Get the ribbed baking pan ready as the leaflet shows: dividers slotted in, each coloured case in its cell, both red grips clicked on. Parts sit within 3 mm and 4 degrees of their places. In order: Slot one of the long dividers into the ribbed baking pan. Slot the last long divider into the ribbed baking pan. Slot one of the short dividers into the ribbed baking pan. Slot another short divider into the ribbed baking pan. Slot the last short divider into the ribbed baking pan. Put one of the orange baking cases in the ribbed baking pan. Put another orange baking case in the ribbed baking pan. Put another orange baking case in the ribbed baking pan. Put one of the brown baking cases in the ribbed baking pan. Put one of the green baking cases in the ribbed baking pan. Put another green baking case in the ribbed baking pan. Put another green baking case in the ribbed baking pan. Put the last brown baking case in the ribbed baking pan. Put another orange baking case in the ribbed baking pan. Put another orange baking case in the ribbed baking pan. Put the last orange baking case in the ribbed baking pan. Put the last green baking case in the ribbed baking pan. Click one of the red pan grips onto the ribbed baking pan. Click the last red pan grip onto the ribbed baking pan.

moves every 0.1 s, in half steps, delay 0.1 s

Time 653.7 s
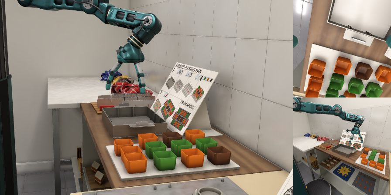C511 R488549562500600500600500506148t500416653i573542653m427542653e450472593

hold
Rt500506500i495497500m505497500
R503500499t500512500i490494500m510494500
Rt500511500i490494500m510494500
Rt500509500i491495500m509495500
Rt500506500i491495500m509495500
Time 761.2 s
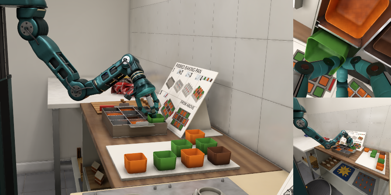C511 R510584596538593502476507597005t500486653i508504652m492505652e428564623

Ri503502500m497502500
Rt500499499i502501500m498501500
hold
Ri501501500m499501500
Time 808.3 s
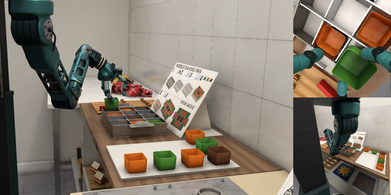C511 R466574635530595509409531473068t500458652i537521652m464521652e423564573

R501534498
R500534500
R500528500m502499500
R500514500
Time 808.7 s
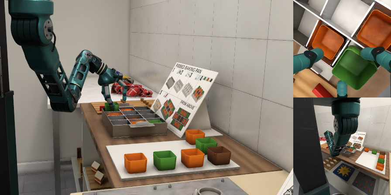C511 R467581635530595509409531473068t500458652i537521653m464521652e423566569

hold
hold
Rt500497501i500500499m499500500
Rt500493501i504503500m495503500
Ri505503500m495503500
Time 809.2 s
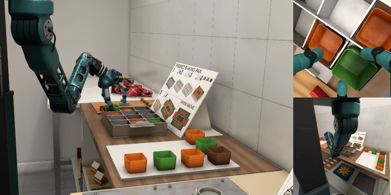C511 R467582635530595509409531473070t500456652i537521652m462522653e423567569

Rt500496500i505503500m495503500
Rm498501500
hold
hold
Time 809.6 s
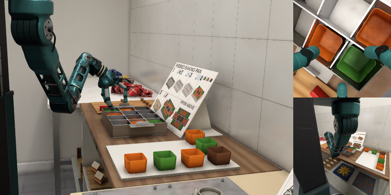C511 R467582635530595509409531473081t500451653i543525652m458524653e423567569

hold
R500498500
R500494500
R501488498
R510476487500504500500
R523468471500512500500
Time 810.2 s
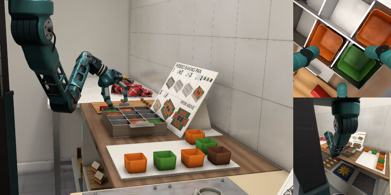C511 R467580634530595509409531473081t500451653i543525652m458524653e423566570

R547472444500524500500
R569482418499534502500
R581492404499540502500
R585496401499542502500
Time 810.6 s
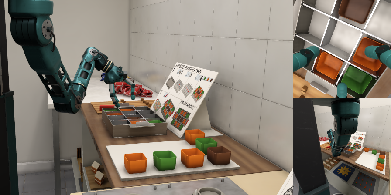C511 R480575619530595502405530494081t500451653i543525652m458524653e429567567

R583500400500542500500
R583500400500542500500
R583500400499542502500
R583500400499542502500
